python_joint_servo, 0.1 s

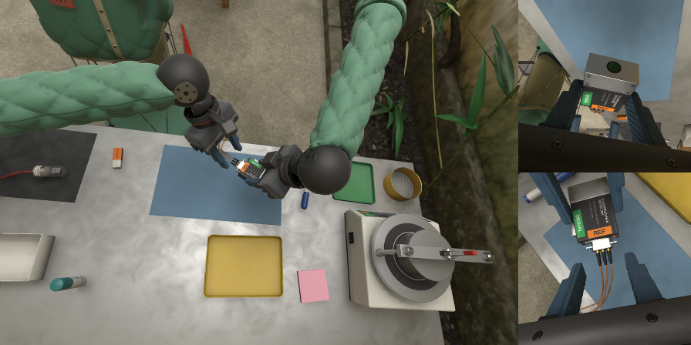R joints 98 -2 -86 99 -105 72 -129, 610 401 148, 29 41 -86, 81 -59 0, 46. L joints -41 113 40 103 135 -88 78, 653 465 141, -29 -41 -87, 81 -59 0, 50. Torso joints 458. Camera 852 374 693, -33 16 -93, 7 99 14
right.servo_j([1.715, -0.036, -1.495, 1.729, -1.826, 1.260, -2.258])
right.gripper.move(0.046)
left.servo_j([-0.718, 1.967, 0.697, 1.790, 2.355, -1.542, 1.364])
left.gripper.move(0.050)
torso.move(0.458)

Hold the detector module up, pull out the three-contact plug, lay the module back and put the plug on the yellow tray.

right.servo_j([1.709, -0.040, -1.501, 1.723, -1.832, 1.255, -2.260])
right.gripper.move(0.036)
left.servo_j([-0.718, 1.967, 0.697, 1.789, 2.357, -1.542, 1.364])
left.gripper.move(0.040)
